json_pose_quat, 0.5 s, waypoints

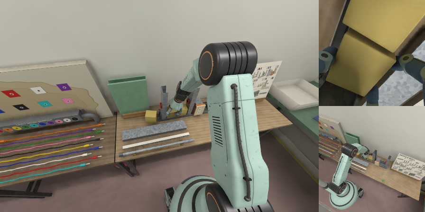R 517 -2 88, 11 16 -98, -99 2 -11, 61, tips 0 -55 146, 26 15 145, -26 16 146. Base. Head -12 50. Camera 45 194 759, 63 -13 -77, -21 -98 0
{"arm": {"position": [0.517, -0.002, 0.088], "rotation": [0.097, -0.700, 0.707, 0.016], "gripper": 0.061, "thumb": [0.000, -0.055, 0.146], "index": [0.026, 0.015, 0.145], "middle": [-0.026, 0.016, 0.146]}, "base": [0.000, 0.000, 0.000], "head": [-0.208, 0.874]}

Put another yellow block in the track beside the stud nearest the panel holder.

{"arm": {"position": [0.517, -0.001, 0.088], "rotation": [0.098, -0.700, 0.707, 0.015], "gripper": 0.100, "thumb": [0.000, -0.074, 0.145], "index": [0.054, 0.031, 0.146], "middle": [-0.054, 0.032, 0.146]}}
